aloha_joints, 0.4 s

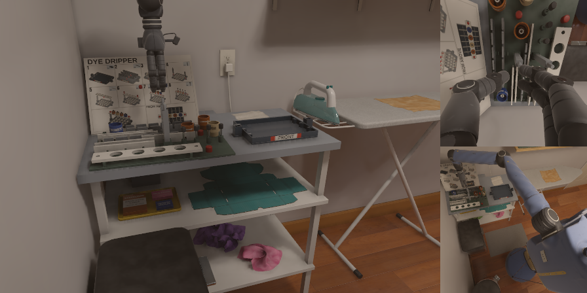R joints 115 89 -132 59 -76 10 -21, 441 -1056 198, 0 3 -100, 14 99 3, 15, tips 0 -19 176, 15 19 178, -15 19 178. Torso joints 922. Base. Camera 619 -34 402, -34 -86 -39, -93 37 0
[2.015, 1.555, -2.305, 1.031, -1.335, 0.169, -0.369, 0.10, 0.000, -0.019, 0.176, 0.015, 0.019, 0.178, -0.015, 0.019, 0.178, 0.922, 0.000, 0.000, 0.000]

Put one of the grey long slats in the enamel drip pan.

[1.832, 1.445, -2.364, 0.842, -1.181, 0.389, -0.405, 0.00, 0.000, -0.010, 0.172, 0.015, 0.011, 0.175, -0.015, 0.011, 0.175, 0.922, 0.000, 0.000, 0.000]
